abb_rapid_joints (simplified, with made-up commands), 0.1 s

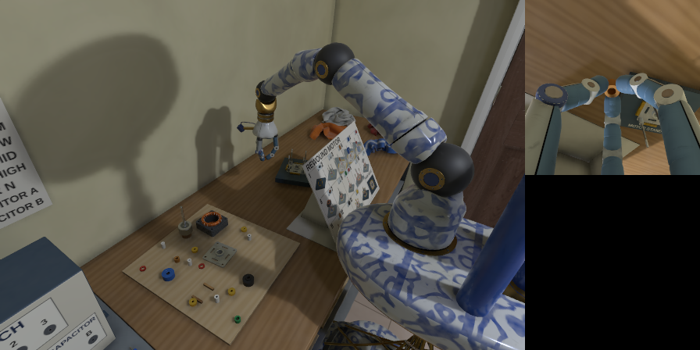R joints 11 54 -11 68 11 58 60, 631 -172 151, 3 1 -100, 10 -99 0, 11, tips 0 -13 146, 12 6 146, -12 7 146. Torso joints 590. Base. Camera 64 634 681, 49 -69 -53, -82 -58 0
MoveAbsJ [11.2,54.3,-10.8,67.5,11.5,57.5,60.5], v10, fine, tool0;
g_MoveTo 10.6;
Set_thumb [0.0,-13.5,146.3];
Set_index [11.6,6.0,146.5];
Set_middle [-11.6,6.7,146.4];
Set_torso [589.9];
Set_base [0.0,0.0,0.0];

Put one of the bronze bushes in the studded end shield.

MoveAbsJ [15.8,54.8,-11.9,66.8,12.5,58.0,59.9], v300, fine, tool0;
g_MoveTo 0.0;
Set_thumb [0.0,-6.9,142.6];
Set_index [3.2,1.3,142.3];
Set_middle [-2.4,1.3,141.0];
Set_base [0.0,-0.3,0.0];
